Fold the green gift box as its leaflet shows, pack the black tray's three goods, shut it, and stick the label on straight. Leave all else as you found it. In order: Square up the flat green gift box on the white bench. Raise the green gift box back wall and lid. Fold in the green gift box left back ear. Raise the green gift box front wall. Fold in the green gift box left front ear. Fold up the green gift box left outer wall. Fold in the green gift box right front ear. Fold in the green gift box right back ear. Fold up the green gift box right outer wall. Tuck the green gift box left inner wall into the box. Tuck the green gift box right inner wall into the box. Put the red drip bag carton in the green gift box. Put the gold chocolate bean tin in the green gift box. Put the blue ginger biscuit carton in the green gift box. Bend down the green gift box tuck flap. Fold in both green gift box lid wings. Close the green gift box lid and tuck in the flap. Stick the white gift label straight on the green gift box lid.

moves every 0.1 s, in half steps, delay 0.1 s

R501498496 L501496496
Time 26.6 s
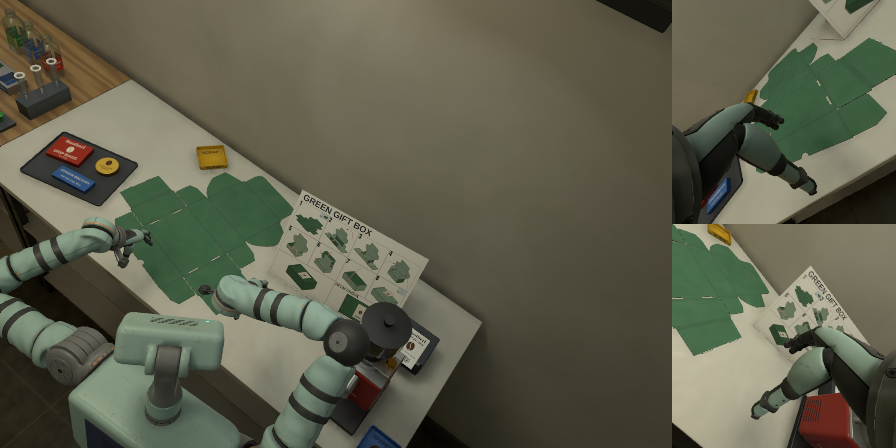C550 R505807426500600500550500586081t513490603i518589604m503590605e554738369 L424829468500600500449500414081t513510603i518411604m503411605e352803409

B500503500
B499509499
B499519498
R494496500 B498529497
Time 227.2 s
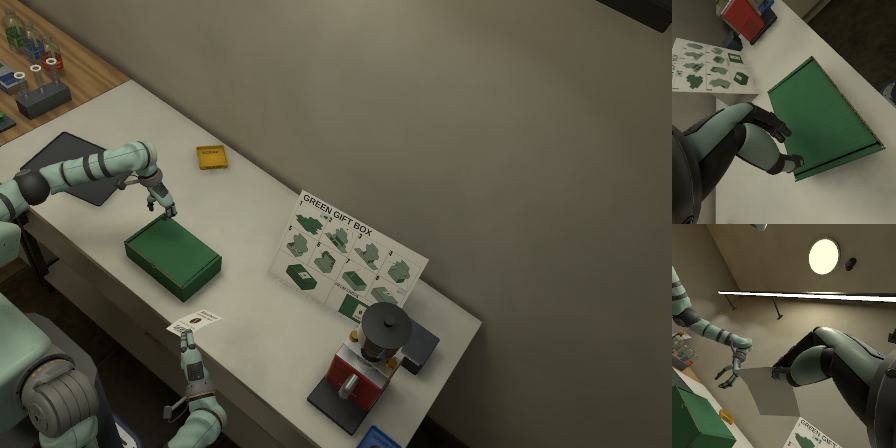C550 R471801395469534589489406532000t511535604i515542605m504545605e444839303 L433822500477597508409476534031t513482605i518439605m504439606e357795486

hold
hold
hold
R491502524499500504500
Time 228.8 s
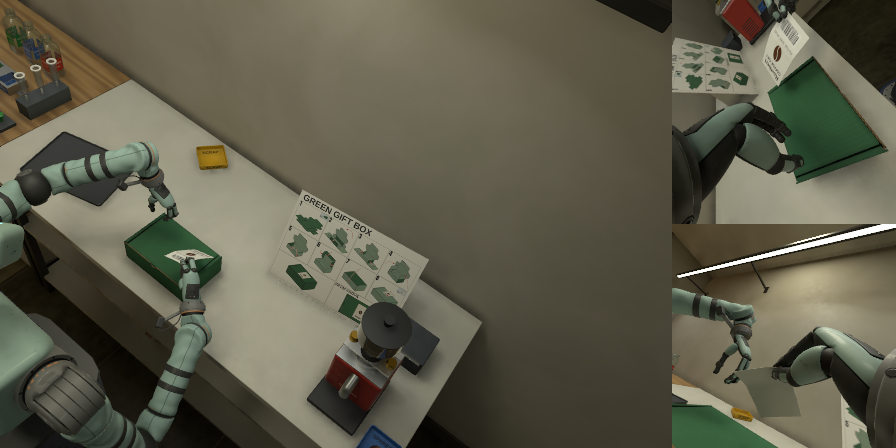C550 R457815460463530588521410539000t511535604i515542605m504545605e450851349 L433822500477597509409476534031t513482605i518439605m504439606e357795486

R478516587496502513500e504492570
R483512566497502510500e510490551
R489508545496502505500e510490536
R493504523e507492519
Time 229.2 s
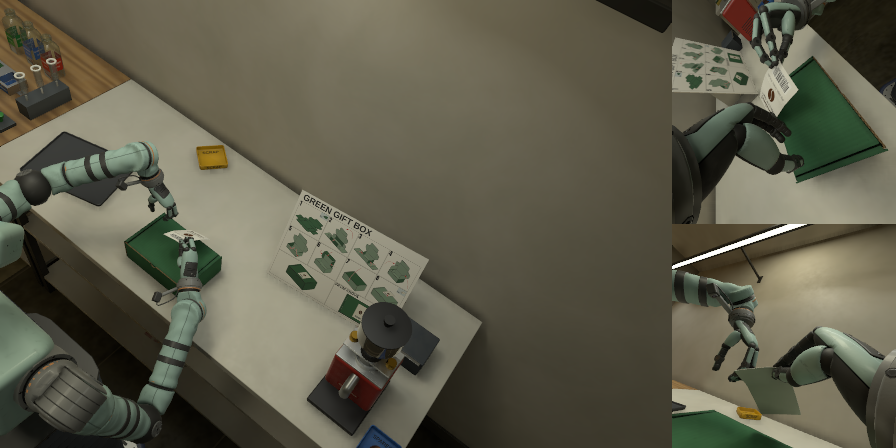C550 R454819476462529588528413541000t511535604i515542605m504545605e450849360 L433822500477597508409476534031t513482605i518439605m504439606e357795486

R498500506499502502500e504496507
hold
hold
hold
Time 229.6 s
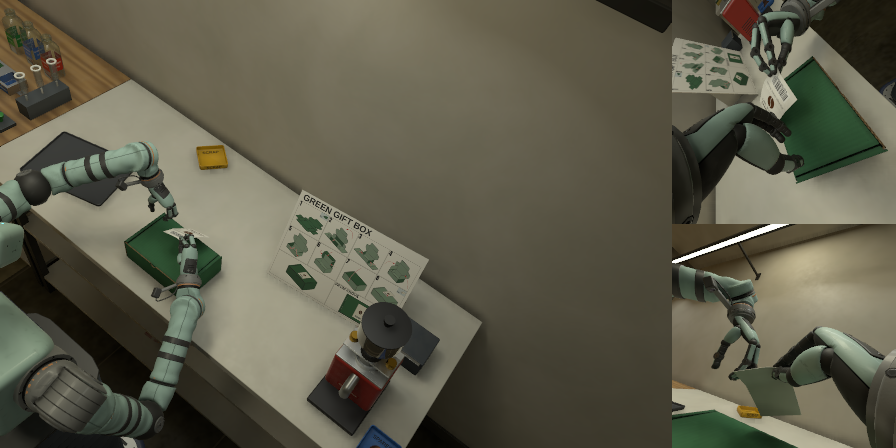C550 R454819477462529588529414541000t511535604i515542605m504545605e451849361 L433822500477597508409476534031t513482605i518439605m504439606e357795486

hold
R501496498
R503494497
hold
hold
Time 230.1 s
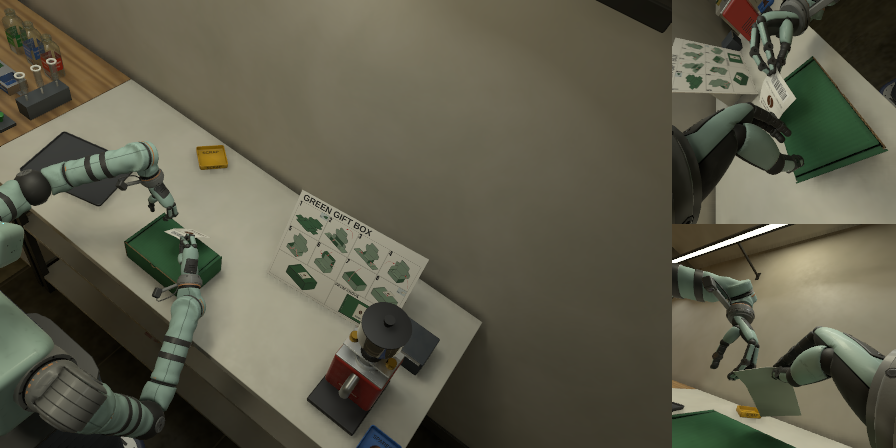C550 R454819476462529588529414541000t511535604i515542605m504545605e451849361 L433822500477597508409476534031t513482605i518439605m504439606e357795486

hold
R499500498499496510500
R501504498496490522500
R503506497496488528500
R503508497496490528500
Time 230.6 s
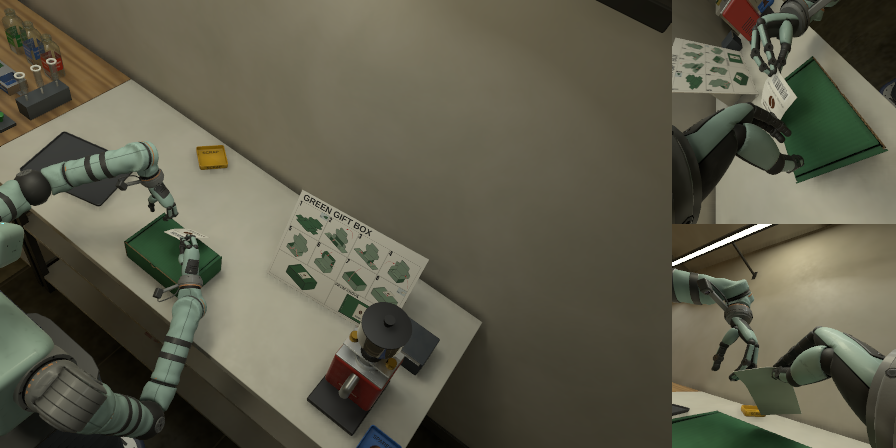C550 R454820476455526585536418544000t511535604i515542605m504545605e451848361 L433822500477597508409476534031t513482605i518439605m504439606e357795486

R499512496497494516500
R497514495e492504498
R491518487e495504488
R487522480e487508481 L499498496
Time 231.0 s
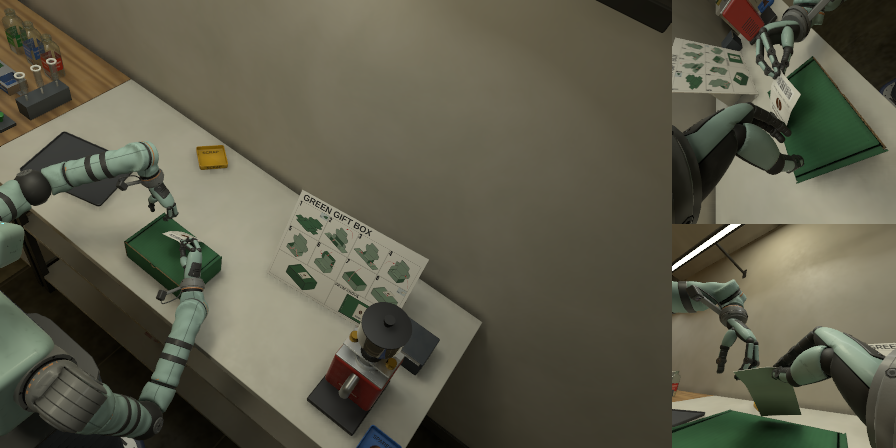C550 R454823475450522583543423547000t511535604i515542605m504545605e450849359 L433822500477597508409476534031t513482605i518439605m504439606e357795486

R485524479500500500500e476510482 L506502487
R485526479e480510484 L514508479
R485530481498500501500e489506480 L522514469
R487534481494500505500e489506480 L526518462
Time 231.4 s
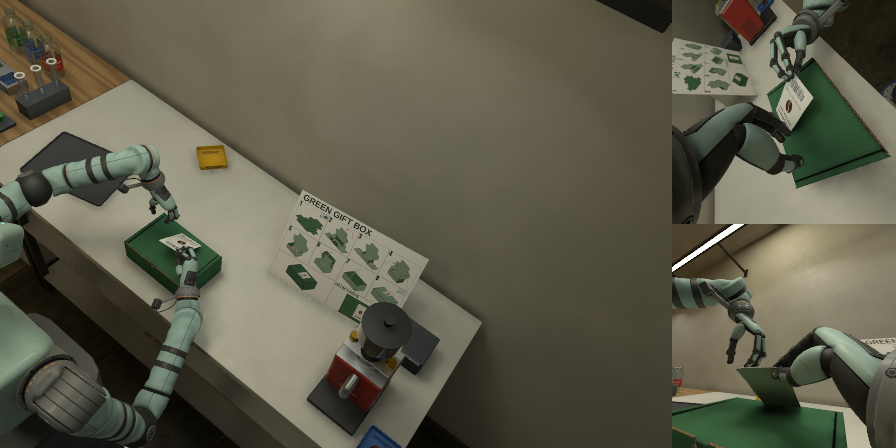C550 R451829471450523583543423547000t511535604i515542605m504545605e446851355 L436824497477597508409476534031t513482605i518439605m504439606e359796485

R490532485494500505500e490504485 L528518460
R493528489494500505500e493502489 L528520460
R496522493493500504500e495502494 L525524464
R495514494e499502498 L521524471
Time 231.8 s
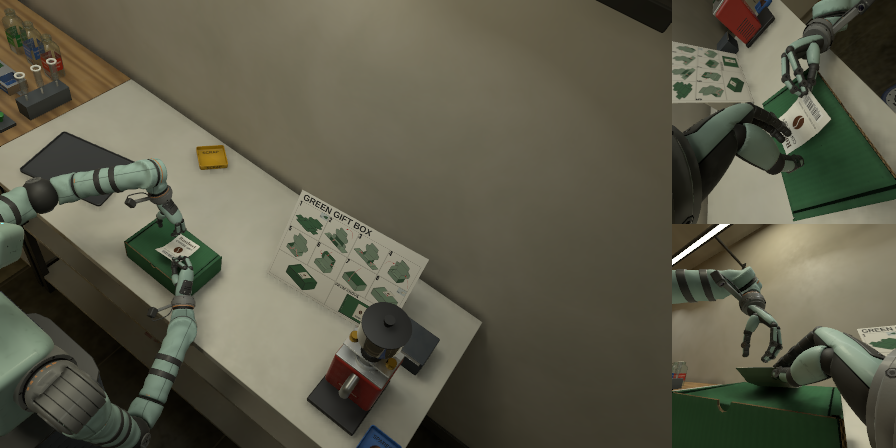C550 R449837469449524582546427550000t511535604i515542605m504545605e444852351 L442829489477597509409476534031t513482605i518439605m504439606e363799482

R497508497498500501500 L514522479
L506518487
R499500498 L500510494
hold
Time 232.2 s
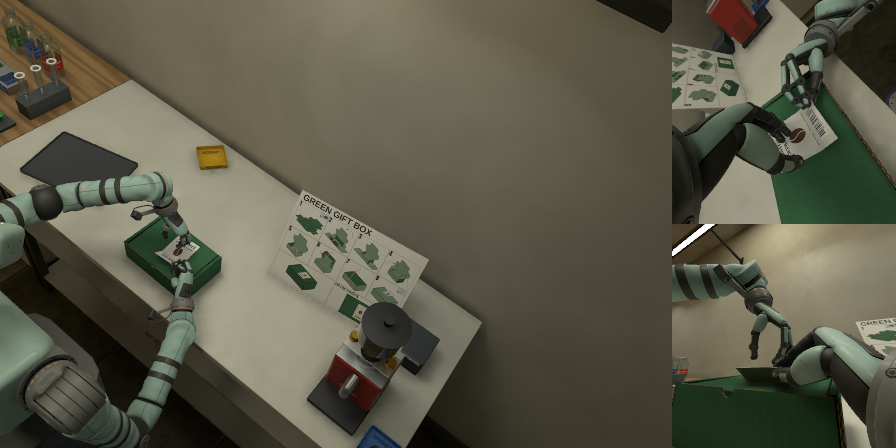C550 R449839468449526582547428552000t511535604i515542605m504545605e443852351 L445834485477597508409476534031t513482605i518439605m504439606e365802480

hold
hold
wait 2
L501498498
hold
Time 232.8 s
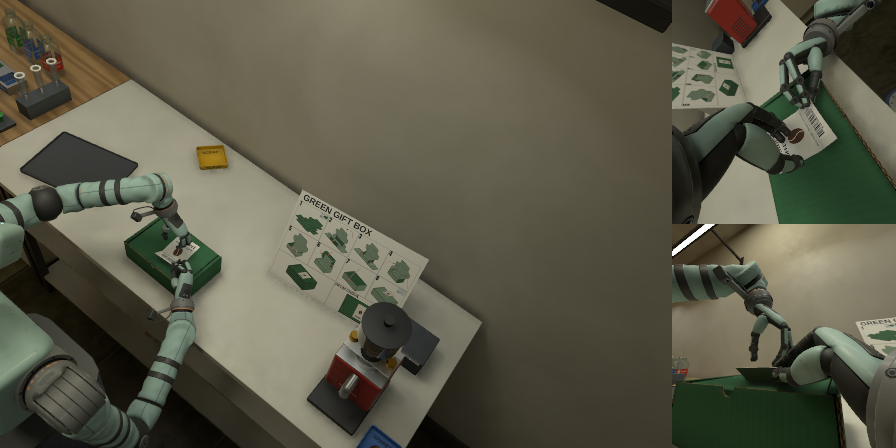C550 R449839468449526582547428552000t511535604i515542605m504545605e443853351 L445834485477597508409476534031t513482605i518439605m504439606e365802480

hold
hold
L489496522
L483496545
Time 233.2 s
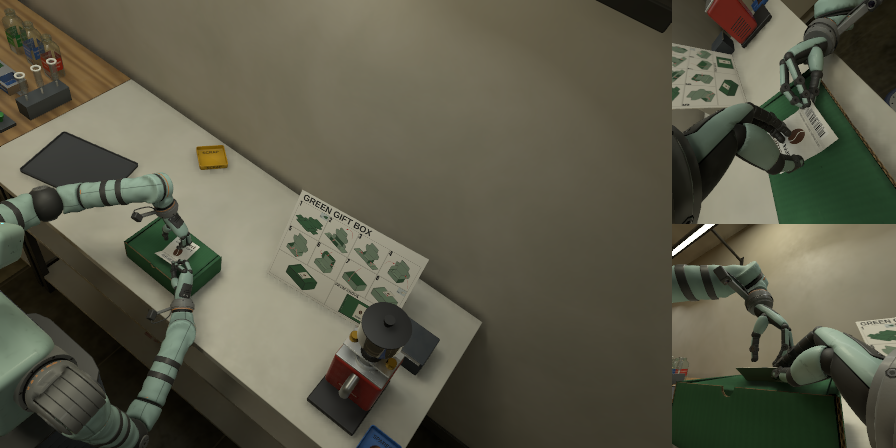C550 R449839468449526582547428552000t511535604i515542605m504545605e443853351 L445834487477597508409476534031t513482605i518439605m504439606e365801480

L478496562
L474500567
L478510554
L485518537
